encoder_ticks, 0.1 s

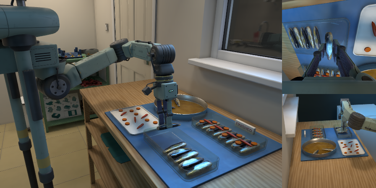R joints -1 108 81 108 -109 -82 -91, 468 -426 91, -6 -19 -98, 30 93 -19, 23. Torso joints 618. Base. Camera -75 -880 451, 63 70 -34, 74 -67 0
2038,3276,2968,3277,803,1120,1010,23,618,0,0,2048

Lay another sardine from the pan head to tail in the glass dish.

2065,3277,2984,3289,820,1149,936,21,618,0,0,2048
